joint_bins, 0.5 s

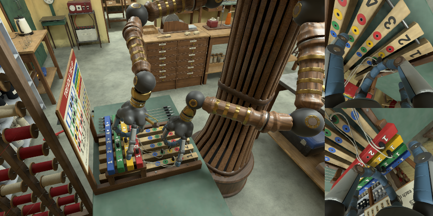R joints 20 85 -108 82 64 -72 97, 826 -73 224, 34 -16 -93, 83 -41 37, 0, tips 0 -6 165, 116 0 177, 0 8 166, -115 0 177. L joints 44 46 -100 107 32 -78 39, 641 29 106, 33 -16 -93, -84 41 -37, 0, tips 0 7 165, 116 0 177, 1 -8 165, -115 0 177. Torso joints 501. Base. Camera 1078 470 853, -51 -58 -63, -75 66 -1

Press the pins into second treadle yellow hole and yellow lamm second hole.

126 122 126 122 124 132 127 0 128 128 128 128 128 128 128 128 128 128 128 128 128 126 124 121 125 135 127 0 128 128 128 128 128 128 128 128 128 128 128 128 129 128 128 128
